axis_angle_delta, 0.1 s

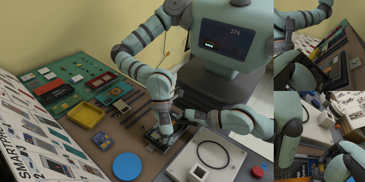R 475 23 17, -2 -3 -100, 64 77 -4, 3, tips 14 29 91, 15 51 92, 6 37 62. L 385 25 24, 14 -43 -89, -37 81 -45, 0, tips 18 -37 67, 14 -43 105, 5 -37 62. Base. Camera 804 197 537, -56 -52 -64, -69 73 1

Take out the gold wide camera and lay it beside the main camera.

right position: 0.0 -0.1 0.1; rotation: -0.06 0.06 -1.00 1.0; gripper: 0.2; thumb: 0.0 0.0 0.0; index: 0.0 0.0 -0.1; middle: 0.0 0.0 -0.1
left position: 0.2 -0.2 -1.1; rotation: 0.76 0.47 0.45 1.1; thumb: 0.0 0.0 0.0; index: -0.1 -0.5 0.1; middle: 0.0 0.0 0.0
base: 0.0 0.0 0.0
